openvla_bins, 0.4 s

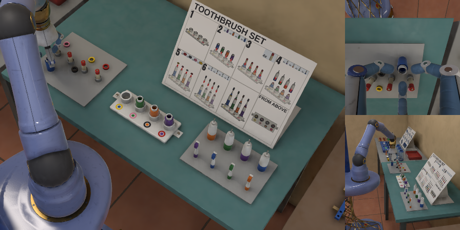R -402 -188 1658, -4 57 82, -41 -76 51, 38, tips 0 -27 133, 24 13 132, -23 14 133. Base. Camera 2186, 4 -57 -82

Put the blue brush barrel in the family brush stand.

126 140 146 128 128 128 50 128 133 128 125 126 129 131 125 128 128 128 128
